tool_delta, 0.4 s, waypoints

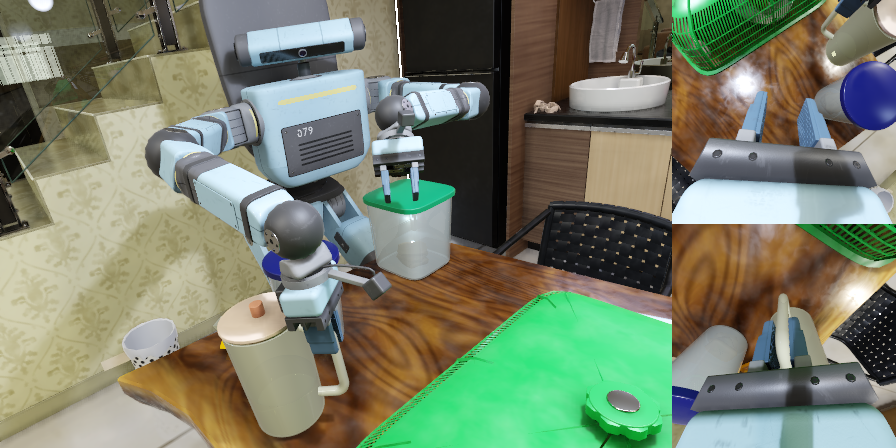R -65 386 501, 10 99 -3, -27 0 -96, 15. L 86 272 759, -7 71 -70, -100 0 10, 40. Camera 539, -5 39 92, 99 13 0

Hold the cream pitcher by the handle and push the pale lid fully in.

R605462509495500551485 L500500499500500500500
